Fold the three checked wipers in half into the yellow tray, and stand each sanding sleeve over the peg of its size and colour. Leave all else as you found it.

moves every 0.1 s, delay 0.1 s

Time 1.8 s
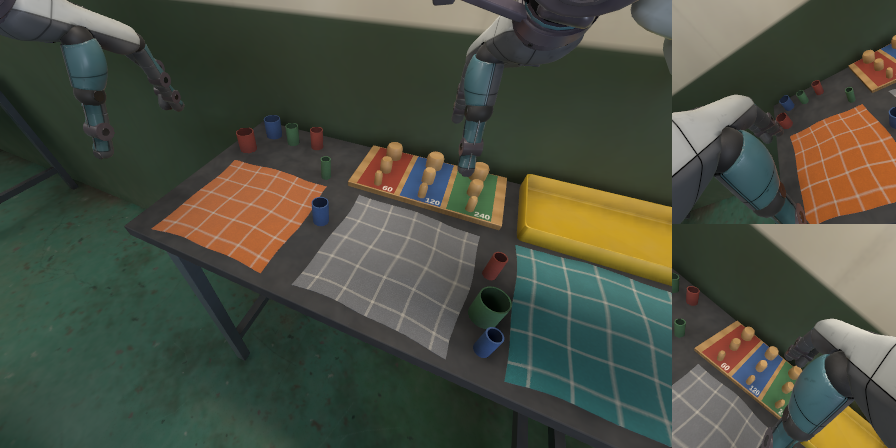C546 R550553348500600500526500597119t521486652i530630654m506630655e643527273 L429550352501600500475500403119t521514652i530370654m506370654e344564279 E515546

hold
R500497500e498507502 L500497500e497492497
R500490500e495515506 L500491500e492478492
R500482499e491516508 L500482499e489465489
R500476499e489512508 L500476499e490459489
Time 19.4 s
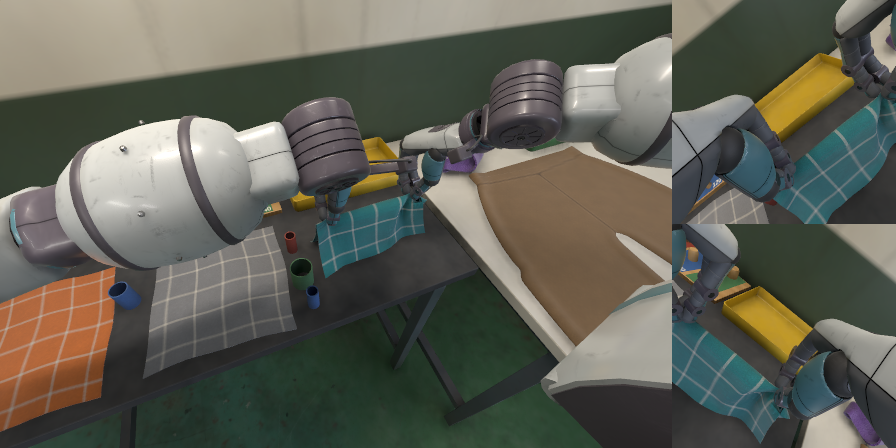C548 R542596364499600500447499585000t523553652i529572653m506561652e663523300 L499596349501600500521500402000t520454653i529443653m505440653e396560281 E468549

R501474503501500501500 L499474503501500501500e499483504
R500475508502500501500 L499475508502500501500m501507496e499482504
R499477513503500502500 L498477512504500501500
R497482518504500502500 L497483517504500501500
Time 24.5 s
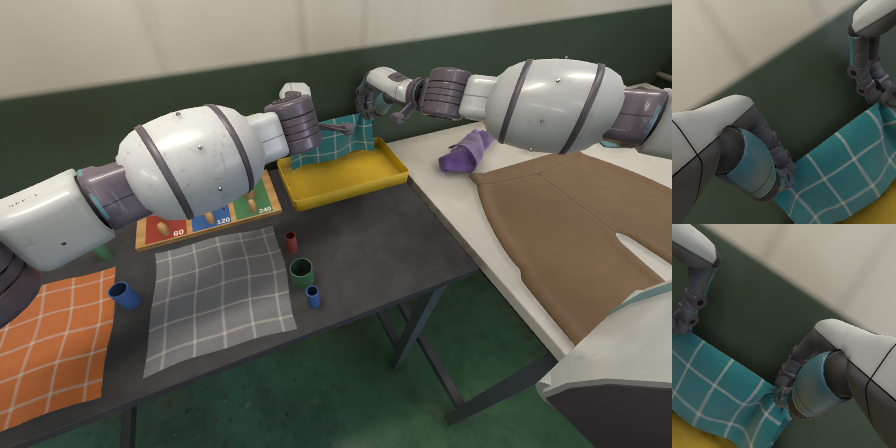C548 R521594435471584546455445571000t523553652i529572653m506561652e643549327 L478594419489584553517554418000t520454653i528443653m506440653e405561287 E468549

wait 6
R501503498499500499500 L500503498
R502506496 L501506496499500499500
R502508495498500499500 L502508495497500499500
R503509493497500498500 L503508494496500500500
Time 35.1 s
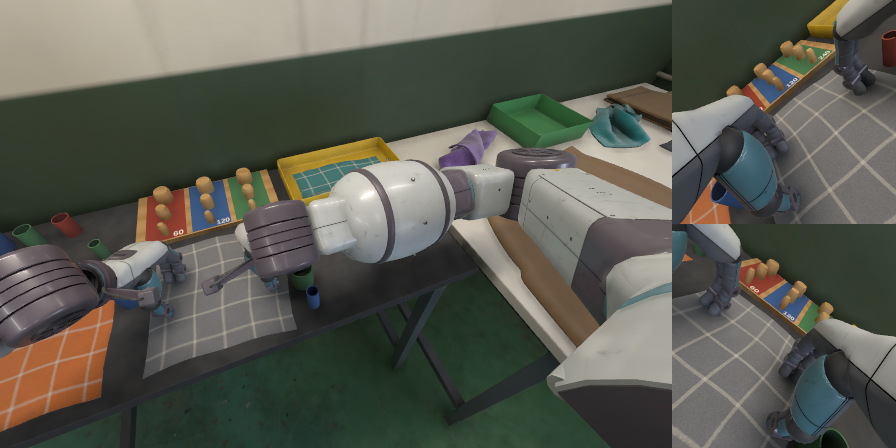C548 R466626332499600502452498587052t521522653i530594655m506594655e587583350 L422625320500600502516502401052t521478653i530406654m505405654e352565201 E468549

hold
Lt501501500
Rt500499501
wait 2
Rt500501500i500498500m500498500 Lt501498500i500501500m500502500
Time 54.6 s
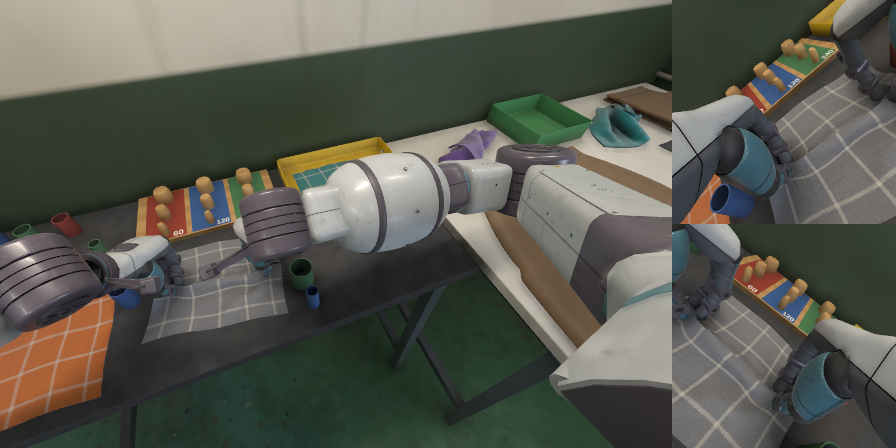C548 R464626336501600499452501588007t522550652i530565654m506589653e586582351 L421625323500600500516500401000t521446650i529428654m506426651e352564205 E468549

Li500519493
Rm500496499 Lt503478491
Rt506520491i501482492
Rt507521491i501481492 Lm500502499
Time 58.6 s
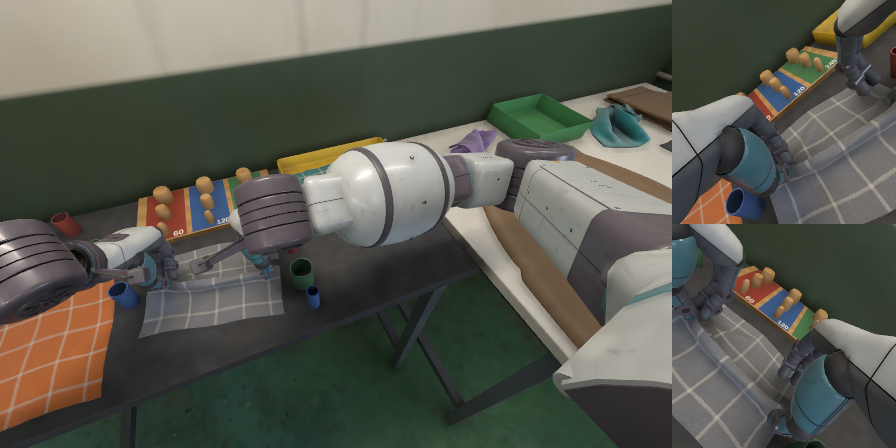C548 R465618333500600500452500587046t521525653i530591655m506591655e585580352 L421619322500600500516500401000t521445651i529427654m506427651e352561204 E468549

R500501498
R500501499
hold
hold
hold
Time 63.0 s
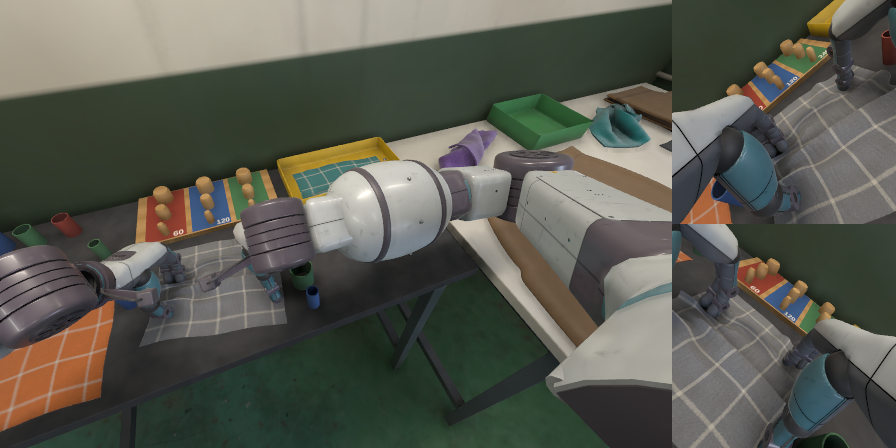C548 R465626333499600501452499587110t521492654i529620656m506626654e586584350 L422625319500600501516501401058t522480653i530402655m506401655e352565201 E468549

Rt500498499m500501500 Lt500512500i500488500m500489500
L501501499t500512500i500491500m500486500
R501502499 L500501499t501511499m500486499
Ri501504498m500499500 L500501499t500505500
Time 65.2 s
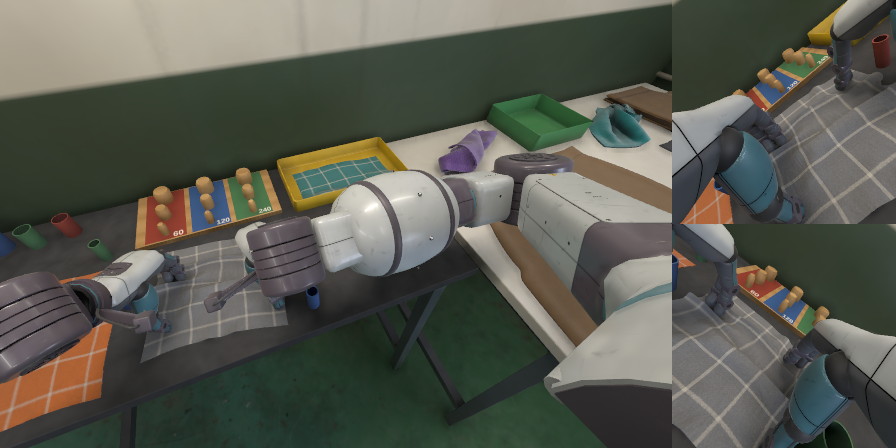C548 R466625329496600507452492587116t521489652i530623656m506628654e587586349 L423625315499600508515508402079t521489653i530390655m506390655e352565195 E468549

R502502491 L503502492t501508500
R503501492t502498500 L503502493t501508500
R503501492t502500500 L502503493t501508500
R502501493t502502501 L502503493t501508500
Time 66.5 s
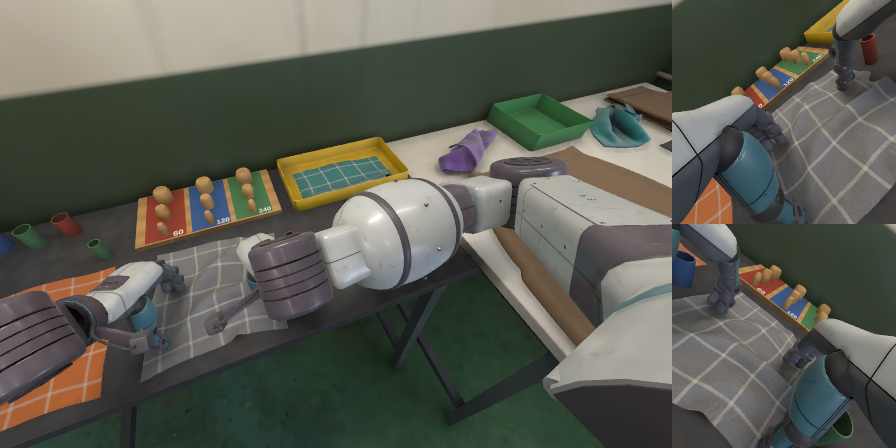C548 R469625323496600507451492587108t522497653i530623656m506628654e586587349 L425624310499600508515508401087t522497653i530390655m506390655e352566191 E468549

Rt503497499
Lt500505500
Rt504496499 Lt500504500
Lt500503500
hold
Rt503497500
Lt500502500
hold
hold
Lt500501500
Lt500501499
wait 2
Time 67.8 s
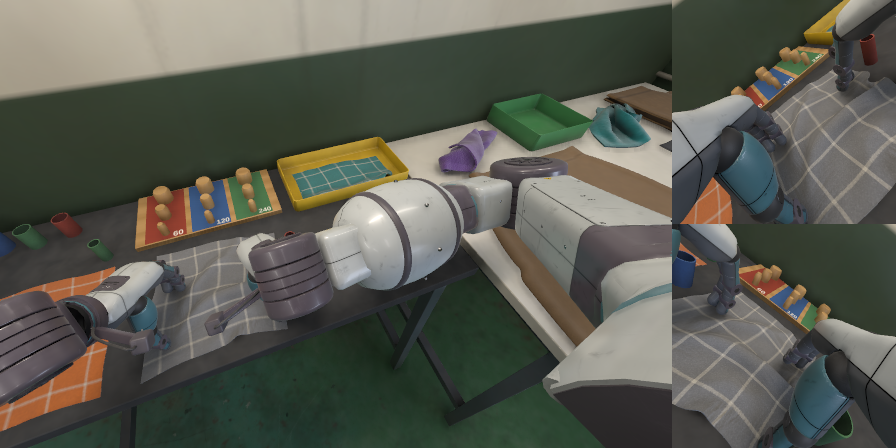C548 R469625323496600507451492587109t523496653i530623656m506628654e586587349 L425624309499600508515508401086t521496653i530390655m506390655e352566191 E468549

Lt501500500
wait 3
Lt500499501
hold
hold
Lt500499500
hold
Lt500499500
hold
Lt500498500
hold
Rt502497499
hold
Lt501498500
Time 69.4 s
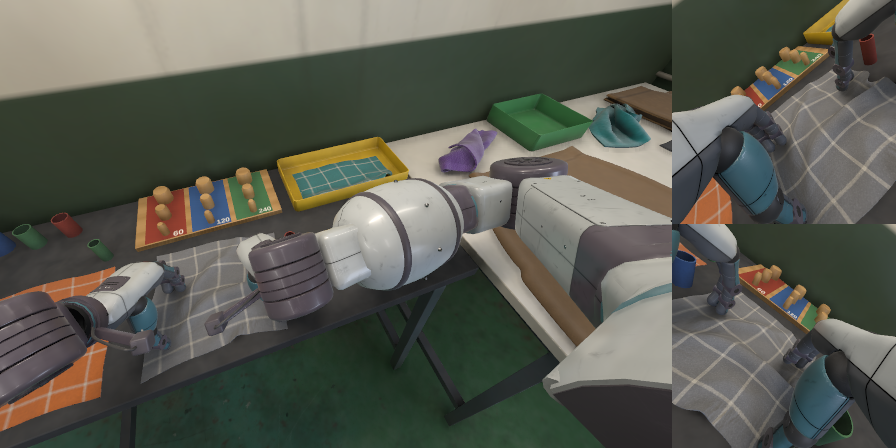C548 R469625323496600507451492587110t523495652i530623656m506628654e586587349 L425624309499600508515508401085t521495653i530390655m506390655e352566191 E468549

hold
hold
hold
hold
Lt501497501
hold
Rt503498500
hold
hold
hold
Lt501497500
hold
hold
hold
Lt501497500
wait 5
R499499500t500508502i500502499m500497500 L500500501t500496500i500502500m500503500
R499497500t499511501i500499499m500493500 L500497501t500493500i500506500m500507500
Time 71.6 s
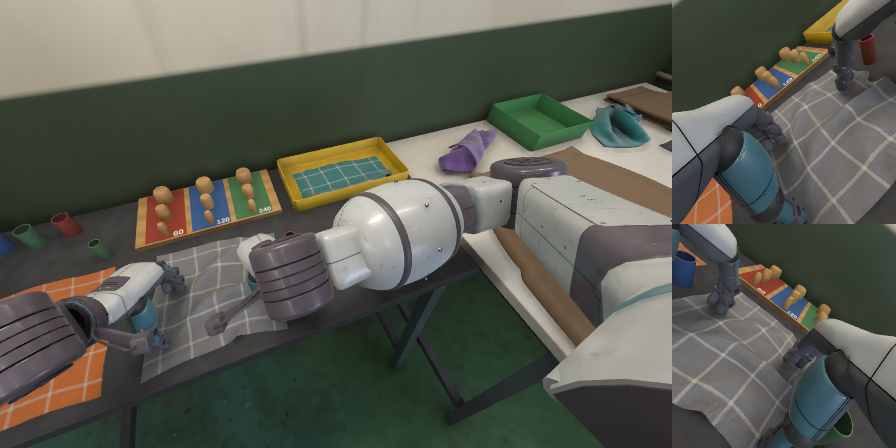C548 R469625323496600507451492587109t523495653i530623656m506628654e585587349 L425624309499600508515508401084t521494653i530390655m506390655e352566191 E468549

R499495500t498513501i500496499m500490500 L500495501t500491500i500509500m500510500
R500493501500500500500t499510499i500496498m500489500 L499494500500500500500t500496500i500510500m500505500
R500493501t499509499m500489500 L499494501t500496500i500504500m500505500
R500494501499500500500t500509500i500496499m500489500 L500494501499500500500t500497500i500503500e499494504
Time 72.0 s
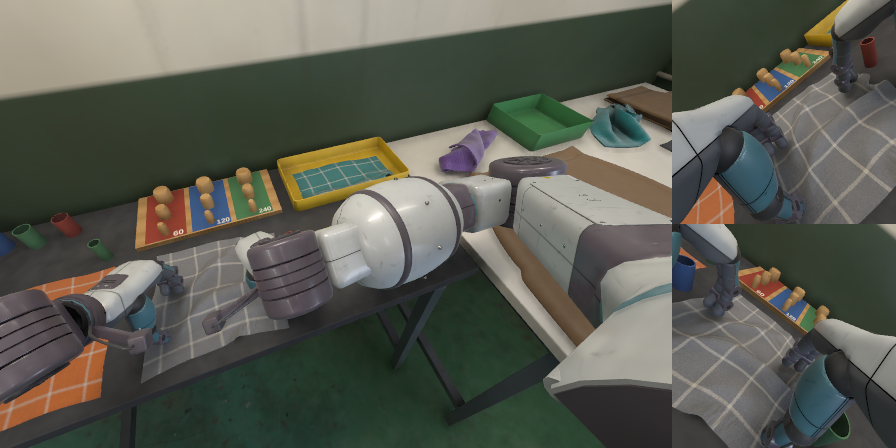C548 R469622323496600507452492587086t522509653i530616655m506616654e585586349 L425622309499600508515508401067t522486653i530400655m506398655e352565191 E468549

R499495501t500510500i500493500m500489500 L500495502e499494505
R499495502499501499500t500503500i500490500m500489500 L499496503499500500500t500495500i500505500m500502500
R498496503t500501500i500489500m500489500 L498497504498500500500t499500500i500501500
R497496504498500499500t500501500i500489500m500495500 L498497504t500498500i500502500
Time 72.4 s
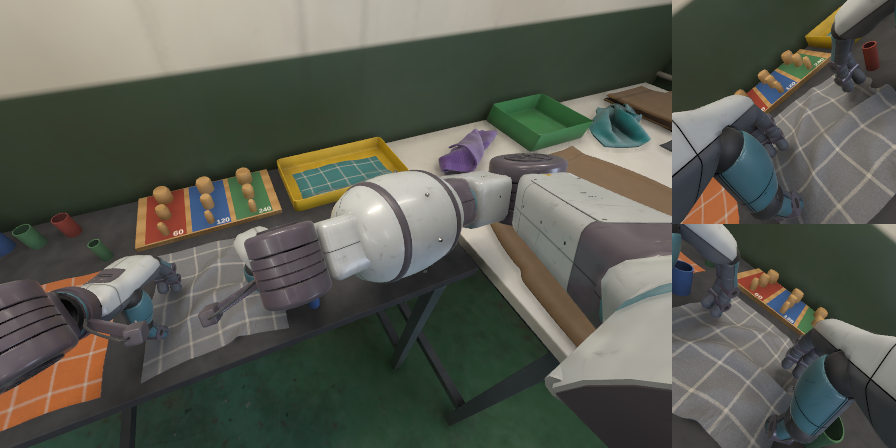C548 R468620323497600506452494588067t522518653i530608655m506603654e584586350 L424620310499600507515507401060t522482653i529403655m506401655e351563193 E468549

R497497505i500489500m500495500 L498497505499501499500t500501500i500498500
R497498505499501499500i500495500m500496500 L497497505499501500500
R496499505499501499500t500498500i500500499m499500500 L497498506498501500500
R496499505t500506500i500496500m500498500 L497499506
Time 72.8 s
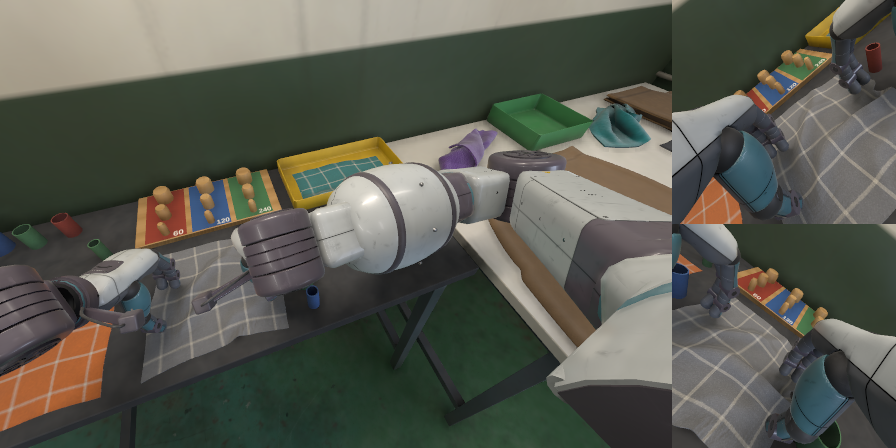C548 R467619325498600504453496588057t522519653i530597655m506596654e582585351 L424619312499600504514504401061t521483653i530402655m506402655e351562195 E468549

R497499505499500500500t499500500i500498500m500499500 L498500506499500500500
R497500504499501500500t500502500i500499500m500499500 L498500506499500500500
R497501504499501499500i501500500m500499500e497496503 L498501506
R497502504499500499500i500499500 L498502506498500499500
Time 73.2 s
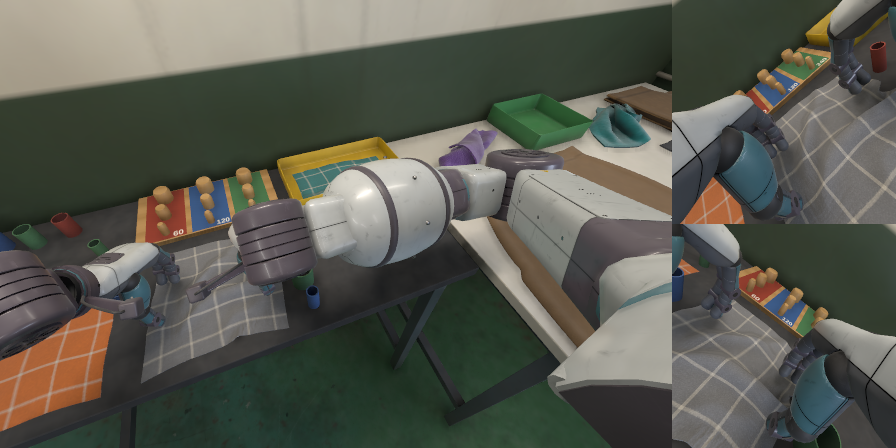C548 R465619327499600502454498589055t521520653i530595654m506595654e581584351 L422619315500600502514503401061t521483653i530401655m506402655e351562198 E468549

R497502504i500499500 L498503505
R498503504499500500500 L498503505499500500500
R499502503499500500500
hold
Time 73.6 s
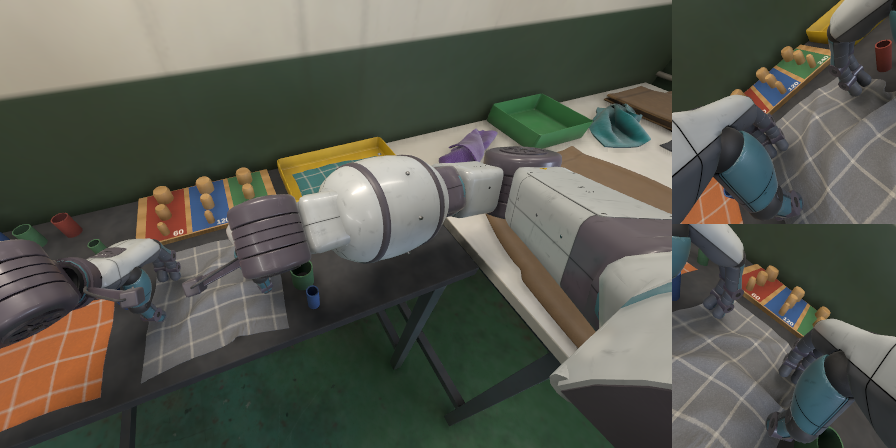C548 R464620329500600501453499588054t521521653i530595654m506595654e582584351 L422620317500600500514500401061t521483653i530401655m506402655e351562199 E468549

L500500500
hold
hold
R500502500 L500501500
R500503500 L500503500
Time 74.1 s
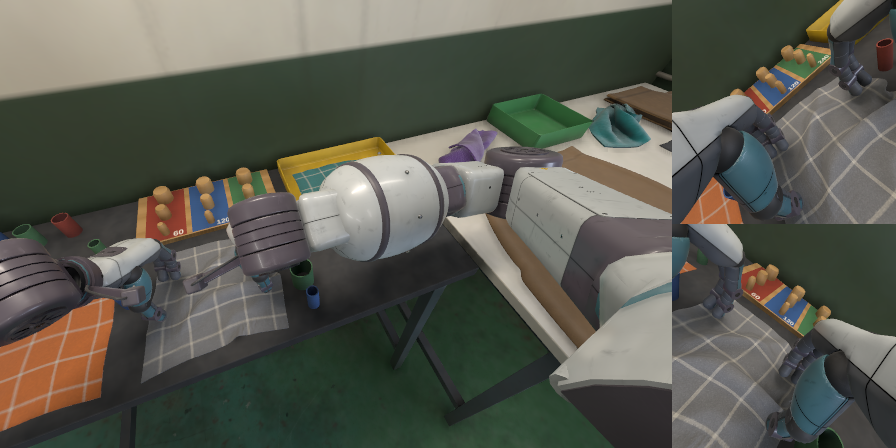C548 R464620329500600500453500588054t521521653i530595654m506595654e582584351 L422620317500600500514500401061t521483653i530401655m506402655e351562199 E468549

R500505500 L500505500
R500506500 L500506500
R500507499 L500507500
R500507499 L500507500
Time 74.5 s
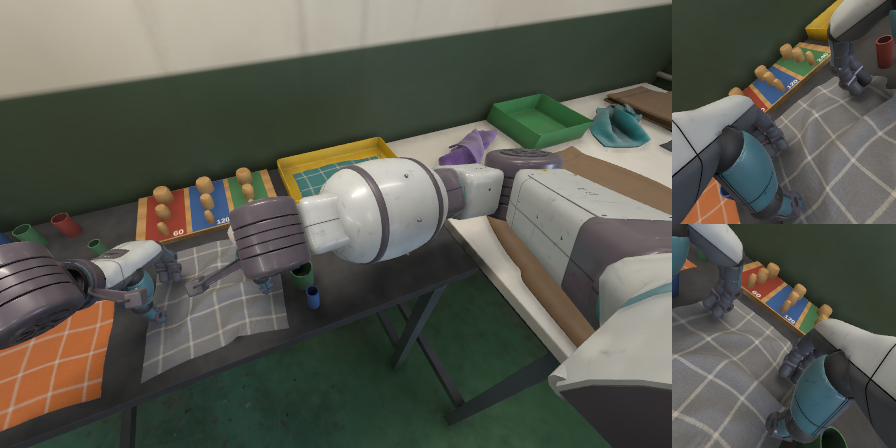C548 R464622329500600500453500588054t521521653i530595654m506595654e582585351 L422622317500600500514500401061t521483653i530401655m506402655e352563199 E468549

R500507500 L500506500
R500507500 L500505500
R500505500 L500504500
R500503500 L500503500
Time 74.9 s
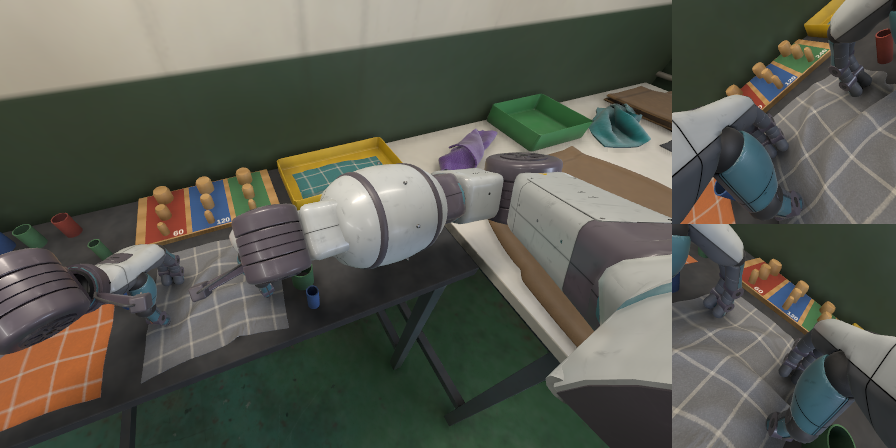C548 R464625329500600500453500588054t521521653i530595654m506595654e583586350 L422625317500600500514500401061t521483653i530401655m506402655e352564199 E468549

R500502500
Rt500501500 Lm500499500
L500502500
Rm500501500
Lm500499500
hold
Rt500502500i500499500m500499500 Lt500498500i500502500m500501500
Rt500505500i500495500m500495500 Lt500495500i500505500m500505500
Rt500509500i500492500m500491500 Lt500491500i500509500m500509500
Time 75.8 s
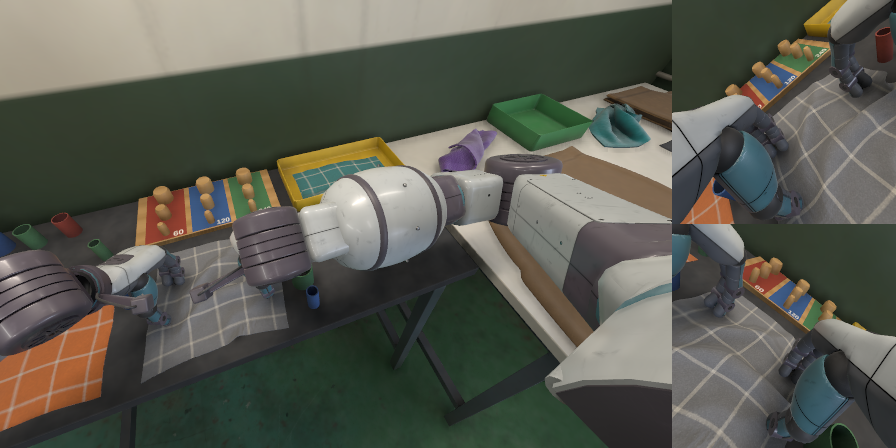C548 R464626329500600500453500588052t521522653i530594654m506594654e583586350 L422625317500600501514501401060t521482653i530403655m506402654e352565199 E468549

Rt500511500i500489500m500489500 Lt500488500i500511500m500512500
Rt500504500i500496500m500499500 Lt500489500i500512500m500512500
Rt501517497i500489498m500496499 Lt500490500i500506500m500505500
Rt503528492i500483495m500492497 Lt500496499i500506499m500504500
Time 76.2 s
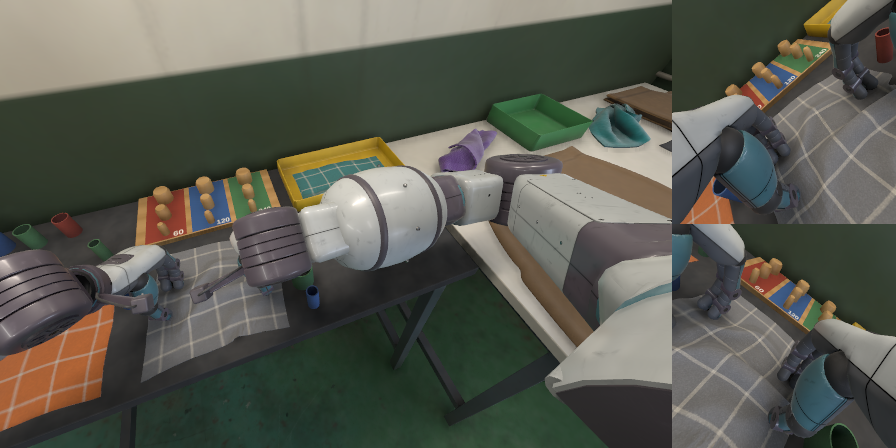C548 R464626329500600500453500588037t521530653i530587654m506587654e583586350 L422625317500600501514501401037t521471654i529413655m506415654e352565199 E468549

Rt503531491i500481495m500489497 Lt500496500
Ri500486496m500491498 Lt501491498i500510498m500504499
Rt500507498i500494499m500495499 Lt502481495i500515496m500506498
Rt500501500i499496500m500498500 Lt502476494i500516496m500508498
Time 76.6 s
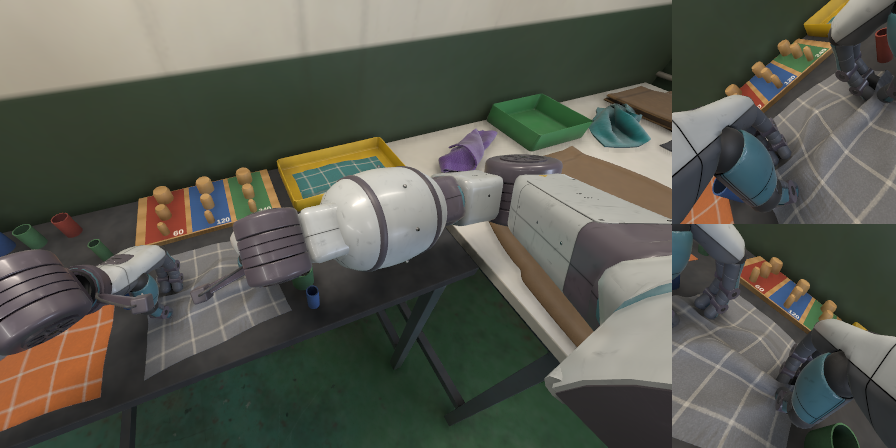C548 R464626329500600500453500588000t523554647i530572651m506575651e583586350 L422625317500600500514500401022t522463652i529422653m506419653e352565199 E468549

Rt499497502i499499501m500500501 Lt501487497i500509498m500505499
Rt499494503i500501501m500501502 Lt500499500i500501500m500502500
Rt499493503i500502501 Lt499506502i500498502m500500501
Rt499494502i500502501 Lt499507502i500497502
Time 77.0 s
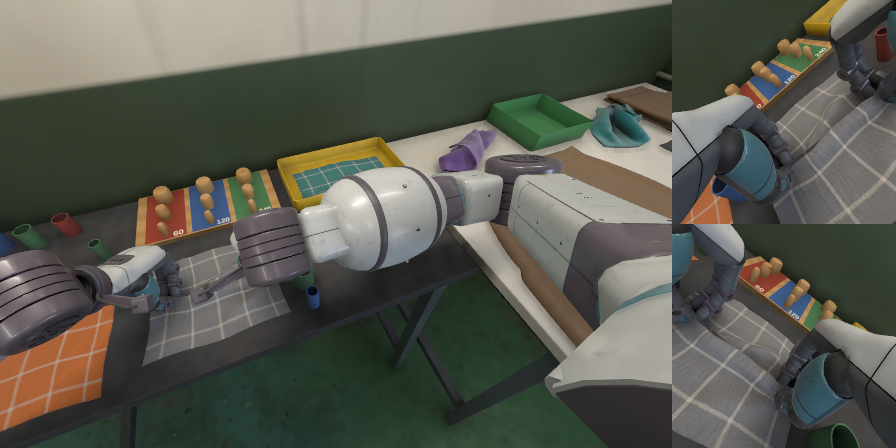C548 R464626329500600500453500588005t522549650i530573653m506576653e583586350 L422626317500600500514500401006t523453650i529429652m506423653e352565199 E468549

Rt500495502i500502501m500500501 Lt499507502i500497502m500500501
Rt500496502i500502501 Lt499505502
Rt500496501i500503501 Lt499507502i500492501m500496501
Rt500497501i500502501 Lt500509501i500487501m500492501
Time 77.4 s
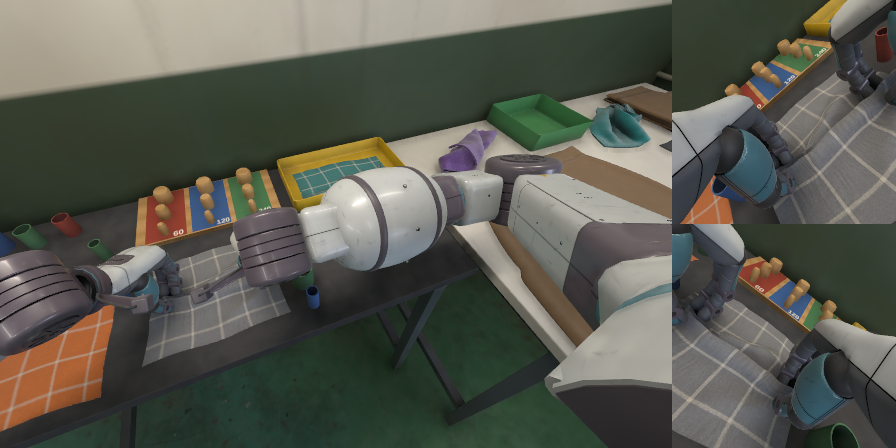C548 R464626329500600500453499588011t522544652i530575654m506576654e583586350 L422625317500600501514501401015t522460652i529426654m506423654e352565199 E468549

Lt500509501i501486501m500491501
Lt500508501i501489501m500493501
Rt500498501 Lt500506501
Li500496501m500497501
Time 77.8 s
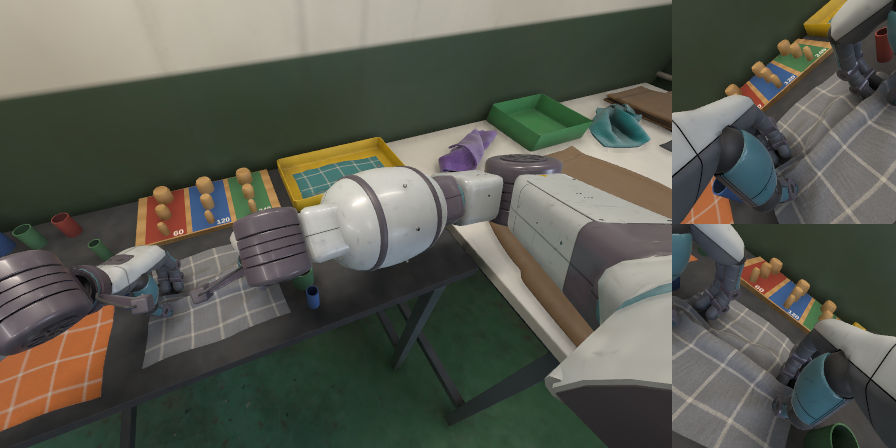C548 R464626329500600500453499588012t522543652i530575654m506576654e583586350 L422625317500600501514501401033t521467653i530413654m506415654e352565199 E468549

Li500498501
Li500500501m500499501
hold
Rt500501500i500499500m500499500 Li500501500
Rt501509497i500494498m500496499 Lt500500501i500502500m500501500
Rt502519494i500487496m501493498
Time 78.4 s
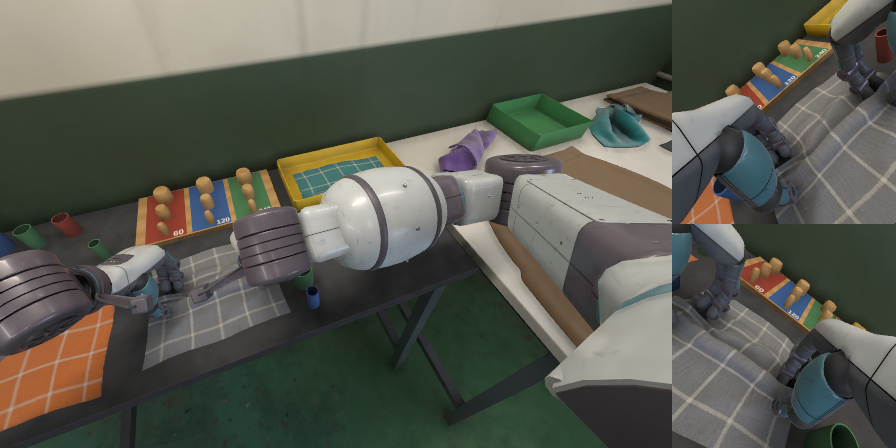C548 R464626329500600500453500588010t522544652i530574654m506575654e583586350 L422625317500600501514501401035t521470653i530414655m506415655e352565199 E468549

R500501501t503526489i500483493m501491496 Lt500499500i499503499
Ri500487495m500492497 Lm500501499
Rt502520492i499486495 Lt500498499i499503499
Rm500496499 Li500501500
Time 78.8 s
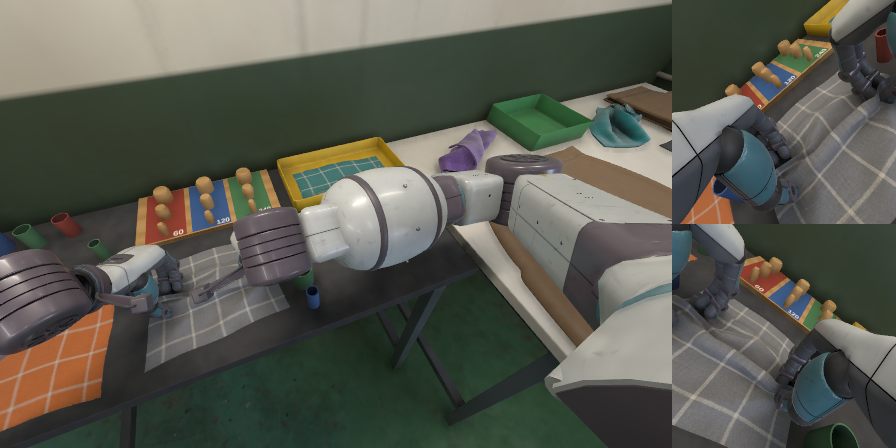C548 R464626329500600500453500588000t522552650i530570653m506568652e583586350 L422625317500600500514500401032t521469653i529417654m506416654e352565199 E468549

Rt502520492i499485495m501496499 Lt500498500m500501500
Rt503521491i500484494m501495498 Lt500497500
Ri500483494m500494498
Rt503522491
hold
Ri499483493 Lt500497499
Rt503523490m501494497 Li501500500
Lt500496499
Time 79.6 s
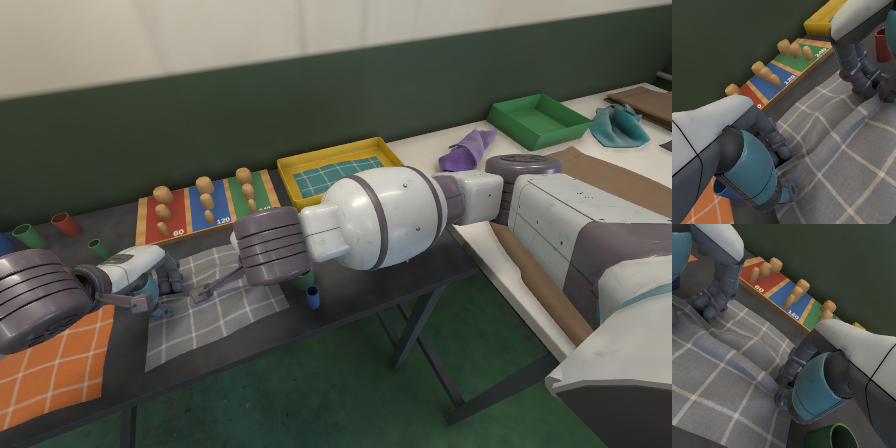C548 R464626329500600500453499588000t522552651i530569654m506567652e583586350 L422625317500600500514500401030t522468653i529417655m506417654e352565199 E468549

hold
Lt499499500m500499500
hold
hold
Lt499501501
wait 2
Lt500502500
Lt500503500
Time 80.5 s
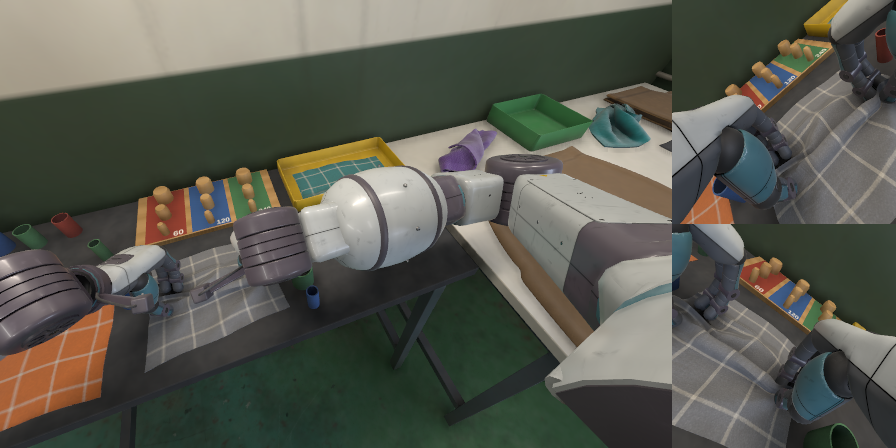C548 R464626329500600500453500588000t522552651i530569654m506567652e583586350 L422625317500600500514500401028t521465653i530417654m506417654e352565199 E468549

hold
Lt500503500i499500500
Lt500503500
hold
Lt500503500
hold
Lm500500501
hold
Lt501501501i500499501
hold
Lt500499500m499500500
Lt500499500i500499500
Lt500499500
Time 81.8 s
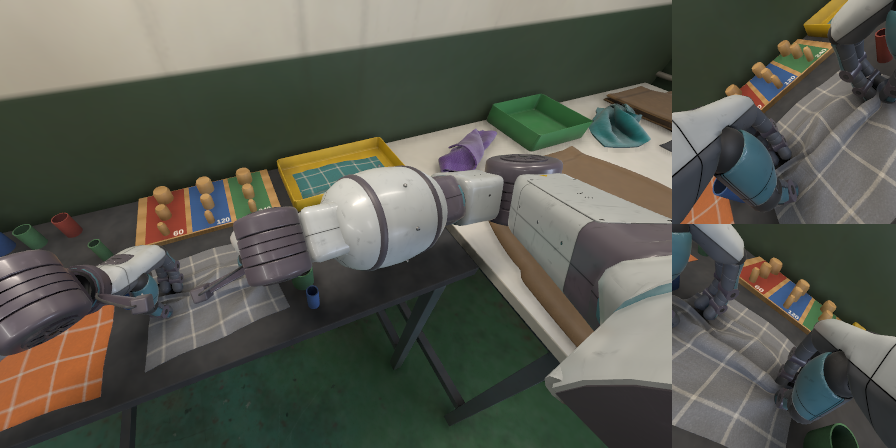C548 R464626329500600500453500588000t522552651i530569654m506567652e583586350 L422625317500600501514501401031t521468653i530417655m505417655e352565199 E468549

hold
Lt500499500i501499500
hold
Lt501498500
hold
Lm501499500
hold
hold
Li499500499
Lt500498499
hold
hold
Li500500501
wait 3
Lt500501500
hold
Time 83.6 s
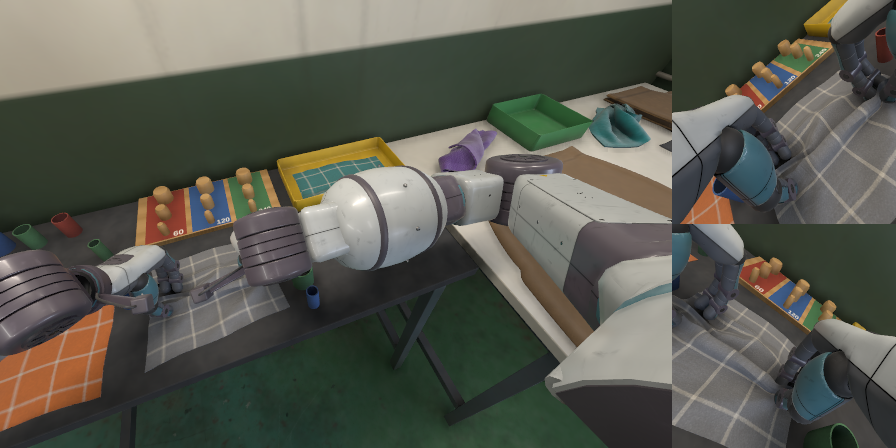C548 R464626329500600500453500588000t522552651i530569654m506567652e583586350 L421625317500600501514501401029t521467653i530417654m506417654e352565199 E468549

Li501499500
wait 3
Lt500501501
Lm499500501
hold
hold
Lm500499500
hold
hold
R500499500t502520492i499485494m500495498 L500500500t500504500i500498500m500496500e499496501
R500498501t501507497i499494497m500501500 L500499500t500505500
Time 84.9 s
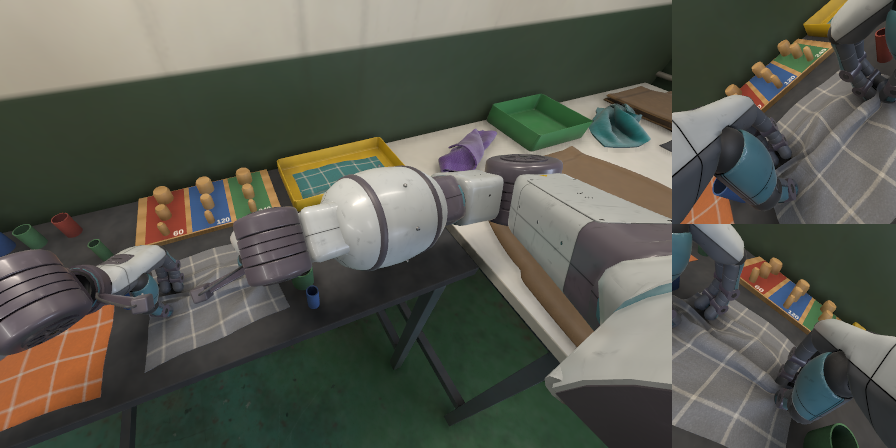C548 R464626329500600500453500588000t522552651i530569654m506567652e583586350 L422625317500600500514500401029t521466653i530417654m506417655e352564199 E468549

R499498502t500492501i499505500m500509501 Lt500505500m500496500
R499498502t499486502i500508501m500511502 L500499500t500501500
R498499503t499484503i500509502m499510502 Lt500499500
R498500503t499490502i500506501m499505501 Lm500501500
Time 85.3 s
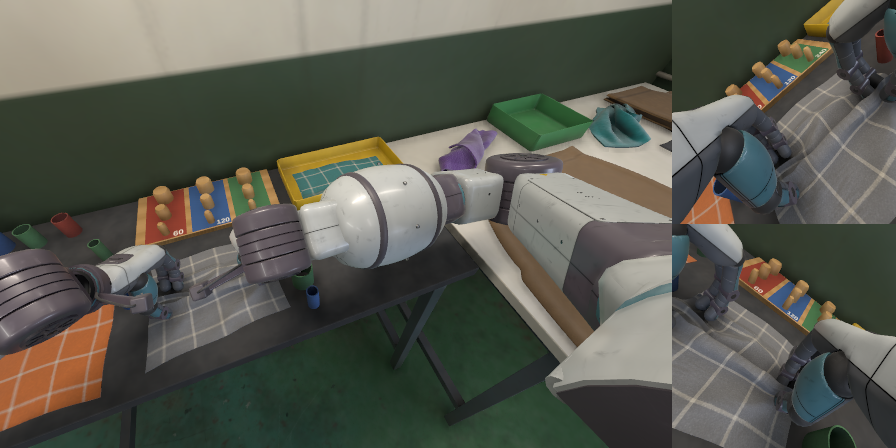C548 R464625329500600500453500588012t522543652i530575654m506576654e583586350 L422625317500600500514500401037t521471653i530415655m506413655e352563199 E468549

R498500503t500497500i500502500m500501500
R498500504
R498500504 Lm500501500
R499500503
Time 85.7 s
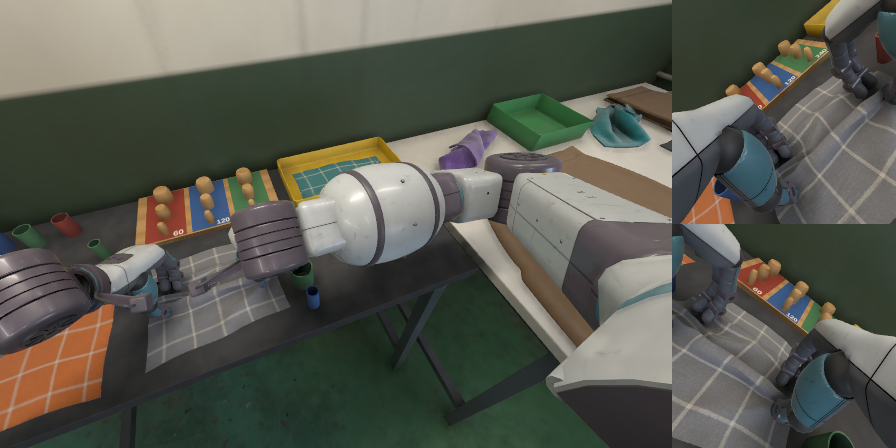C548 R463625331500600500453500588021t521537653i530578655m506578654e582586350 L422625317500600500514500401035t521470653i530415655m506414655e352563199 E468549

hold
hold
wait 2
R500501500 L500501500
R500502500 L500502500
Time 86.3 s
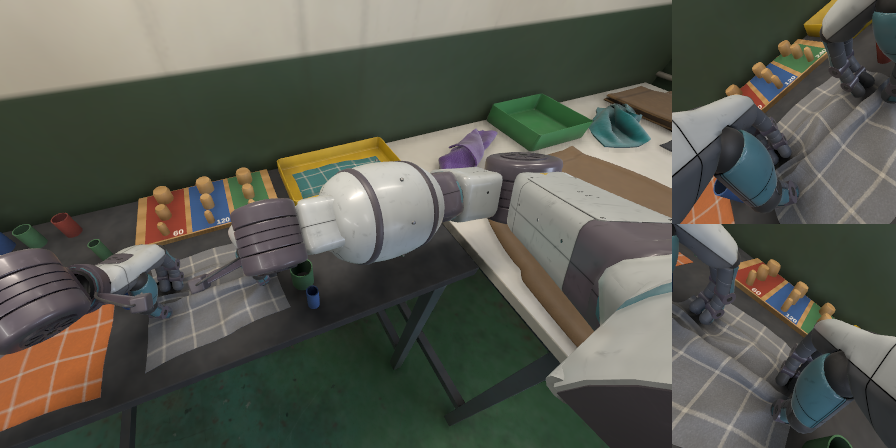C548 R463625332500600500453500588021t521537653i530578655m506578654e583586350 L422625317500600500514500401035t521470653i530415655m506414655e352563199 E468549

R500503500 L500502500
R500503500 L500502500
hold
hold
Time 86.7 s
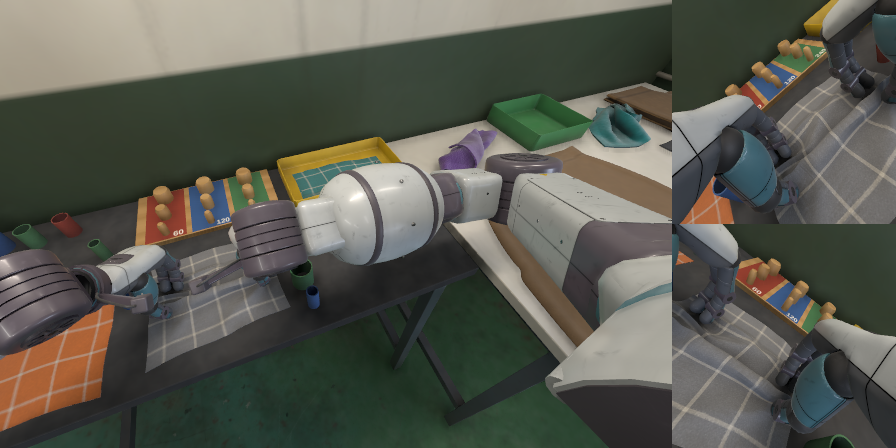C548 R463626332500600500453499588020t521538653i530578655m506578654e583586350 L422625317500600500514500401035t521470653i530415655m506414655e352564200 E468549

Rt500501501
hold
Ri500499500
Lt501500500
Rt500503500m500499500 Lt500498500i499501500m500502500
R500502500t500506500i500496500m500495500 Lt500495500i499505500m500505500
R500502499i500495500
Rt500507499i500495500m500495500 Lt500494500i500505500m500505500
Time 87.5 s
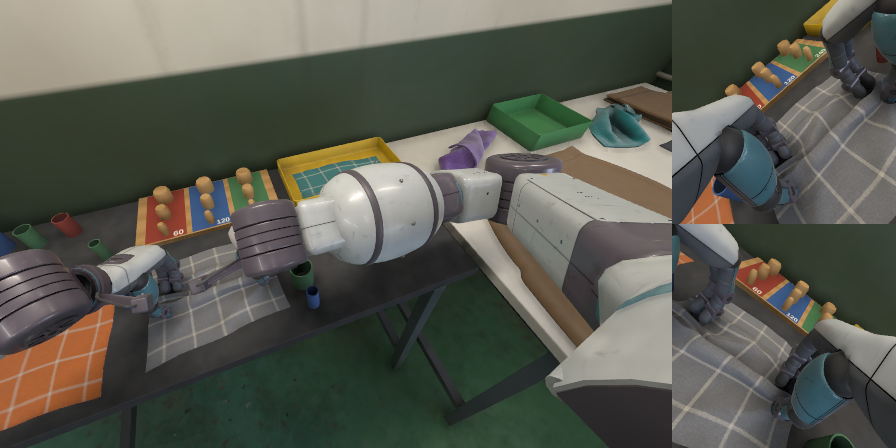C548 R463625331500600500453500588014t521541654i530575655m506575654e582586350 L422625317500600500514500401030t521469654i529418655m506418655e352564200 E468549

R501503500t501508499i500495500m500495500 Lt501493500i500505500m500505500
R501502499i500495500m500495500 Lt501498499i500505500m500505500
R501502499t500506499i500495500m500495500e501498501 Li500505500m500505500
Rt500505500i500494500m500495500 Li500505500m500505500
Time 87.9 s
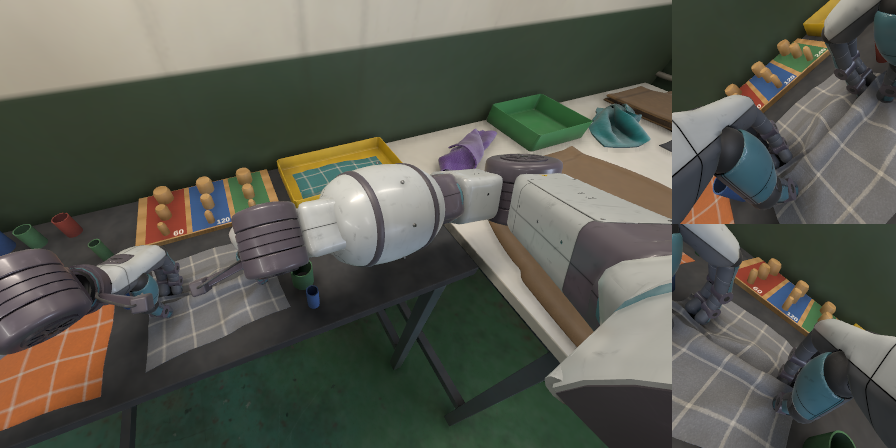C548 R463625331500600501453499588002t522548653i530571655m506569655e583586350 L422625317500600500514500401024t521468654i529424655m506424655e352564200 E468549

R501502498t500504500i500498499m500495500 Li500505500m500505500
Rt500504500m500495500 Lt500499500i500506500m500506500
R501503497t500507500m500494500 Li500506500m500506500
Rt500507497i500494498m500497498 Li500507499m500506499
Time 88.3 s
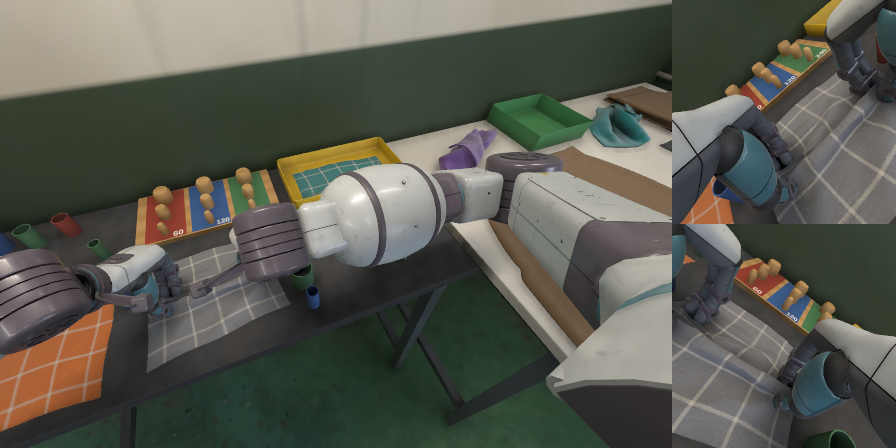C548 R464625330500600501453499588000t521550654i530570655m506567656e583586350 L422625317500600501514501401018t521467653i530428656m506430655e352564200 E468549

Rt502518493i499486496m500493496 Li500502499m500506500
Rt503529487i499477492m501488493 Lm500506500
Rt504533486i499477491m501487494 Lm500505500
Lt500493499i500506499m500501499
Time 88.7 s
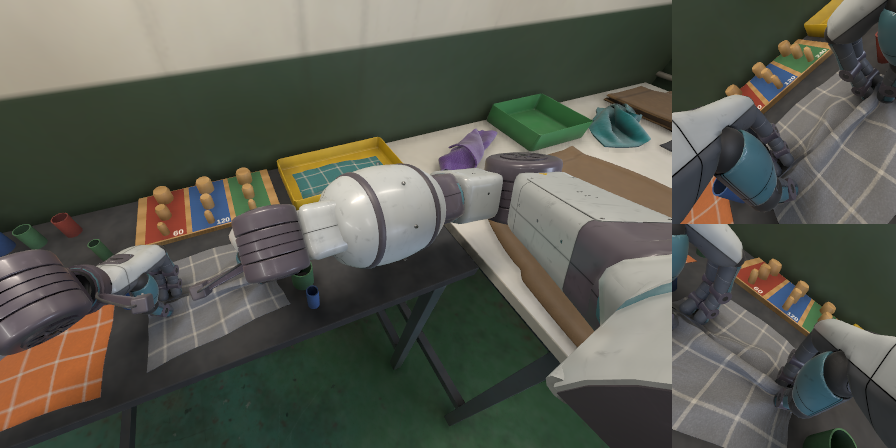C548 R464625330500600501453499588000t522551654i533566655m506565655e583586350 L422625317500600501514501401014t521467653i530429655m505436655e352564199 E468549

Lt502481496i500513496m501505497
R500502500i491483492 Lt503471491i499520492m501508495
Lt503472490i499519491m501509495
Ri492483492 Li499517493
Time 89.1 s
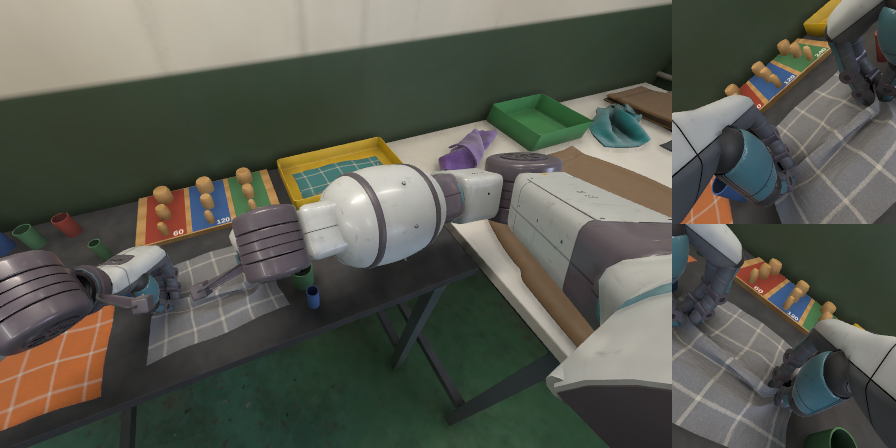C548 R464625330500600501453499588000t519553653i532566655m505565655e583586350 L422625317500600501514501401000t522456651i528436653m506440653e352564199 E468549

Ri497480491 Lm501508497
Lt504476491i503518493
Lt504475491i503519492m501509496
Li503519492
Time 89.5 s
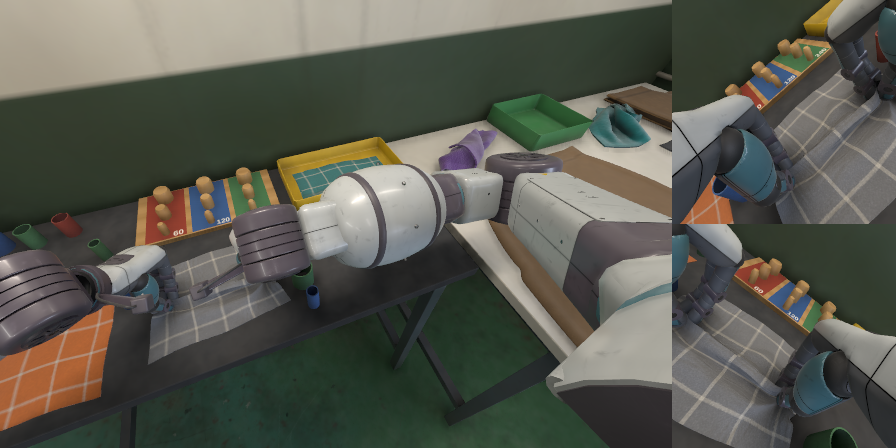C548 R464625330500600501453499588000t518553653i527566655m505565655e583586350 L422625317500600501514501401000t523456652i531437654m507441653e352564199 E468549

Lt501474490i498519492
hold
Lt502474490i500520491
hold
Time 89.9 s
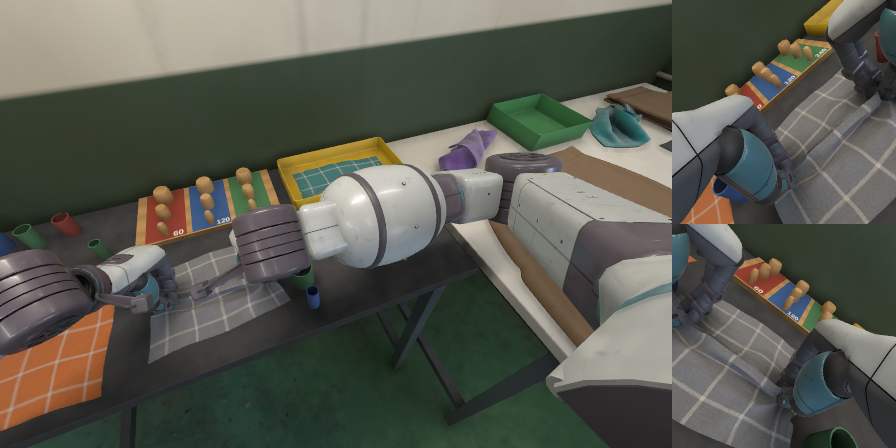C548 R464625330500600501453499588000t518553653i527566655m505565655e583586350 L422625317500600501514501401000t523456652i526437654m508443653e352564199 E468549

hold
Lt501473490i501521491
hold
R500501501 L500501500
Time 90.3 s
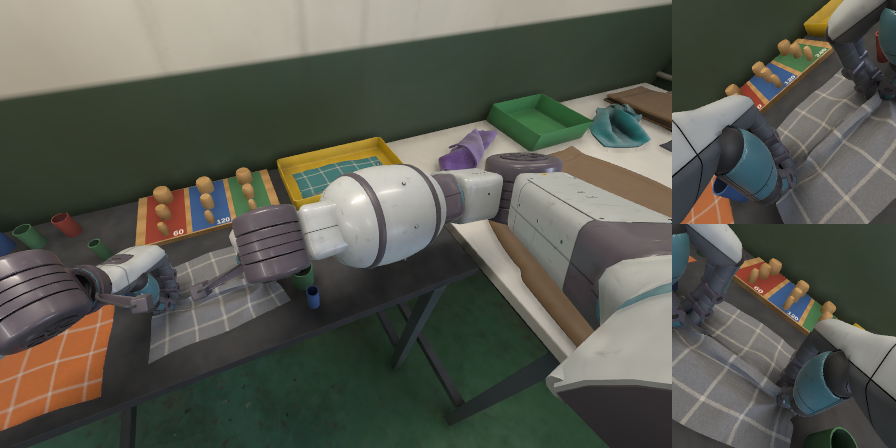C548 R464625330500600501453499588000t518553653i527566655m505565655e583586350 L422625317500600501514501401000t525456652i531437655m508443652e352564200 E468549

R500499501 L500499500
R500496501 L500496500m499506497
R500493501 L500493500t499472489
R500491500 L500491500i497521490
